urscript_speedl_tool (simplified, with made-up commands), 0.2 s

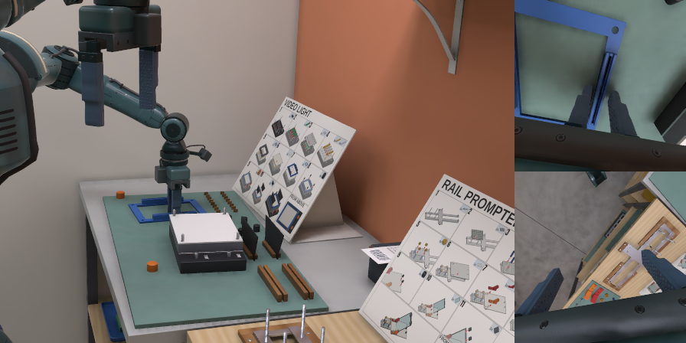R -156 175 869, 0 100 0, 37 0 93, 110. L -176 588 1668, 0 100 0, 37 0 -93, 24. Base. Camera 620, 1 28 96, 100 -4 0

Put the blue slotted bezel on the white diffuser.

right: speedl(in_tool([0.000, 0.000, 0.000, 0.00, 0.00, 0.00]), a=5)
right: rq_move(0)
left: speedl(in_tool([-0.001, 0.001, 0.015, 0.00, 0.00, 0.00]), a=5)
left: rq_move(199)
set_base([0.000, 0.000, 0.00])
